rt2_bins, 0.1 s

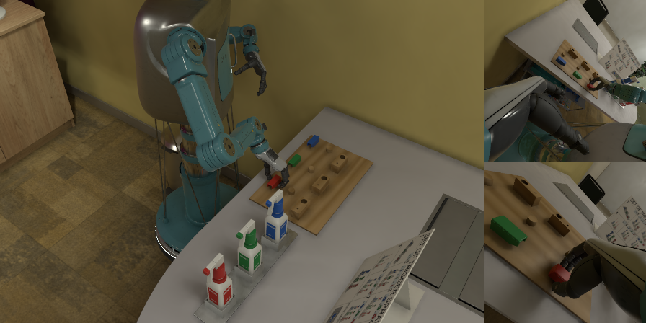R 341 -227 29, 0 0 -100, 89 -46 0, 35, tips 15 22 124, 21 72 125, 4 72 125. L 190 133 183, -32 -92 -22, -80 14 58, 96, tips 15 12 123, 21 -106 124, 4 -106 125. Base. Camera 428 -1448 1281, -12 71 -69, 99 16 -1

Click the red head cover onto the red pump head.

0 128 128 128 128 128 128 178 128 130 128 128 126 128 128 126 128 128 128 128 128 128 128 0 128 128 128 128 128 128 128 128 128 128 128 128
